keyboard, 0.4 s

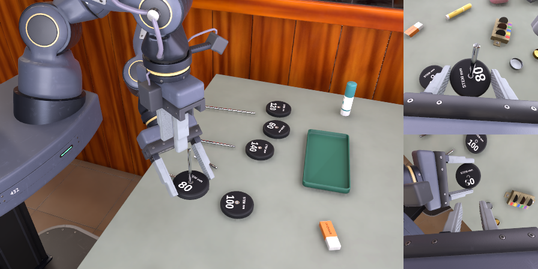R -54 399 512, 0 100 0, 63 0 -77, 30. L -31 523 535, 41 65 -64, -84 0 -54, 69. Camera 628, -1 61 79, 100 2 0

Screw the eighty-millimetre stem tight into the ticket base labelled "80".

R> a55 r13 s61 L> d54 w29 q7 x10
